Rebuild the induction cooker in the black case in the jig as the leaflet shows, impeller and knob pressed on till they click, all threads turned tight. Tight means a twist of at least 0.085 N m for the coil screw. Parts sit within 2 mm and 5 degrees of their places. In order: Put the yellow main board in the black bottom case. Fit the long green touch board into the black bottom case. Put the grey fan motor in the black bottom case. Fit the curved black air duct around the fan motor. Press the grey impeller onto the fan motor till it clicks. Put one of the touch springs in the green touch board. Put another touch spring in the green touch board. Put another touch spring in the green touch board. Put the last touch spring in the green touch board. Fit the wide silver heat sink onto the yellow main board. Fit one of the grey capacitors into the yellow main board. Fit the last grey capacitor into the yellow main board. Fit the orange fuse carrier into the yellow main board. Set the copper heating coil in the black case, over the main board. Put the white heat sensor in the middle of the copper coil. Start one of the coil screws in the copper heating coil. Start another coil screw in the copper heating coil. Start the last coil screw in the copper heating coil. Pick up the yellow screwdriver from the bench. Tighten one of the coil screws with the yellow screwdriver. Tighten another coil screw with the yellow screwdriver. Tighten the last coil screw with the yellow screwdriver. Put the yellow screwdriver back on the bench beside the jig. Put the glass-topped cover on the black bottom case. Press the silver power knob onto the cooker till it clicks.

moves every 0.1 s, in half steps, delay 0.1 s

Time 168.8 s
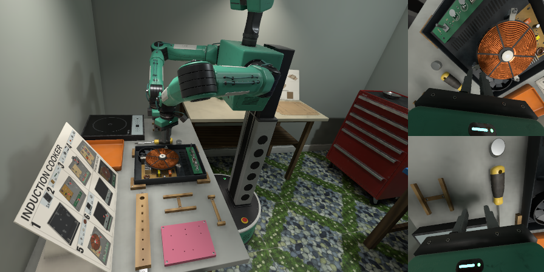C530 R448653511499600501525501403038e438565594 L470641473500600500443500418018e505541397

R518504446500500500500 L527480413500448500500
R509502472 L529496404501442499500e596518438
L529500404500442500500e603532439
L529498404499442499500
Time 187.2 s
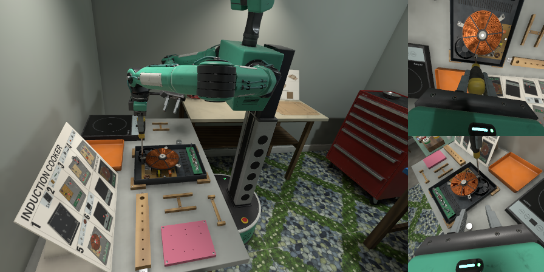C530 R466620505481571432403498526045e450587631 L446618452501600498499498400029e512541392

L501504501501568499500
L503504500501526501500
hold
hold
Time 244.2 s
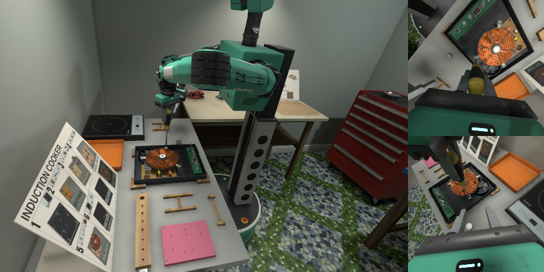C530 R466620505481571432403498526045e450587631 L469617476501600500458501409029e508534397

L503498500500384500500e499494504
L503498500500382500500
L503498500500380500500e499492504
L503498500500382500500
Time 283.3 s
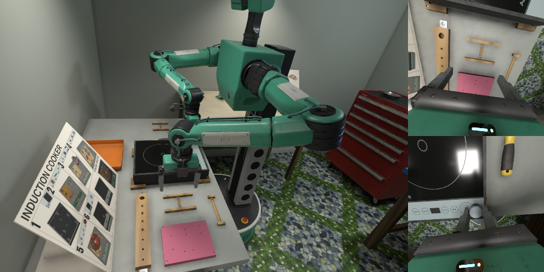C530 R497641483499600501469499595030e445571558 L493637390501600501597499525108e580556373

R516498482499512499500
R504498496500504500500
hold
hold
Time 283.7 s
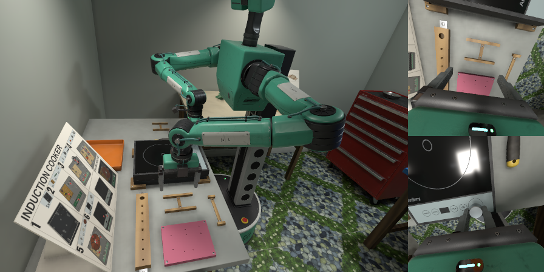C530 R499641480499600501475499597030e447572555 L493637391501600500597499524108e580556373

R503512503
R506526503
R504522501
R501512501497500500500
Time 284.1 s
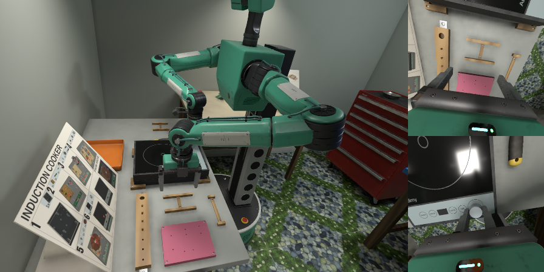C530 R499645480499600501475499597030e447574555 L493637391501600501597499525108e580556373

R500514503
R501520504e503506497
R503514503
hold
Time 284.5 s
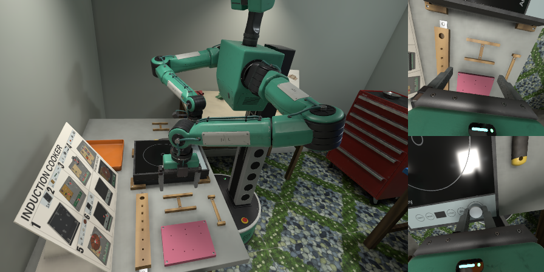C530 R499648480499600500475500597030e447575555 L493637391501600500597499525108e580556373

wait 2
R501514501
R503520503
R503520503 L501498501
hold
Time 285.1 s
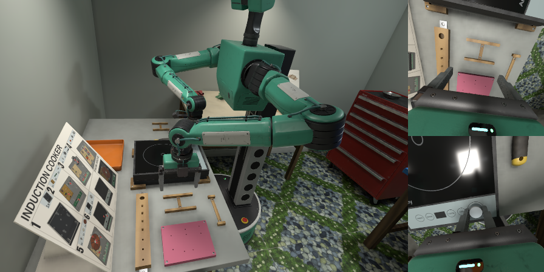C530 R499648480499600499475500597030e448575555 L493637391501600500597499524108e580556373

R503514503
R503510503
R503508503
hold
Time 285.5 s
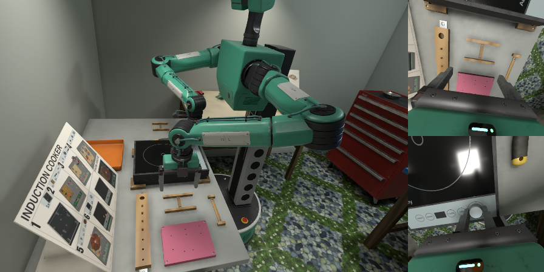C530 R499648480499600500475500597030e448575555 L493637391501600501597499524108e580556373

hold
R503508503500500500514
hold
hold
hold
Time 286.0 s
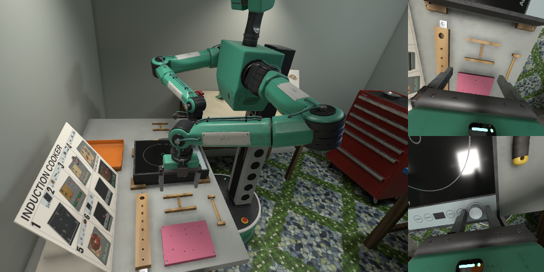C530 R499650480499600500475500597044e448576555 L493637390501600501597499525108e580556373

R500480503
R500450503
R498424507
R498406516
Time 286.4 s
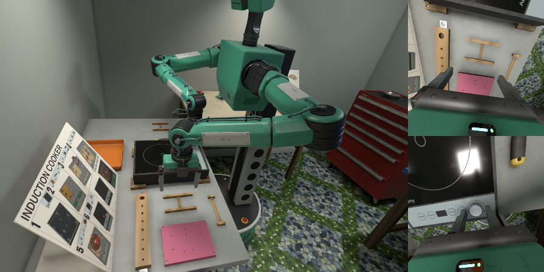C530 R499643480499600500475500597044e446571556 L493637391501600501597499525108e580556373

R492414538e483446528
R482446570
R478474586
R479490579
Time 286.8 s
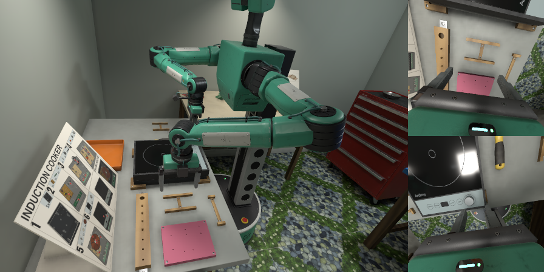C530 R496628491499600499475500597044e441563568 L493637390501600501597499524108e581557373

R488498551503500500500
R497500523
hold
hold
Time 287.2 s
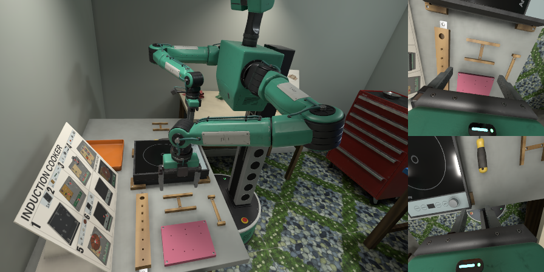C530 R494627499499600500475500597044e440562574 L493637391501600501597499524108e581557373

hold
hold
hold
hold
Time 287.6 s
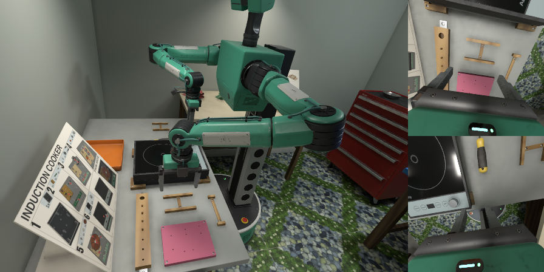C530 R494627500499600500475499597044e440562574 L493637391501600500597499525108e581557373

hold
hold
hold
hold
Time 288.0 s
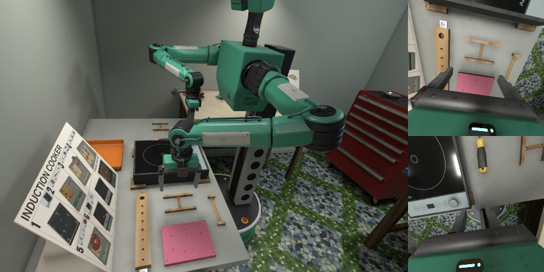C530 R494627499499600501475499597044e440562574 L493637391501600501597499524108e581557373

hold
hold
hold
hold
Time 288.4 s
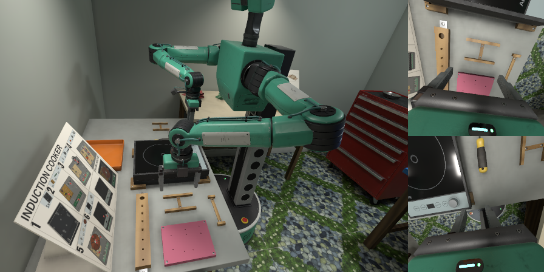C530 R494627499499600501475499597044e440562574 L493637391501600501597499524108e581557373

done
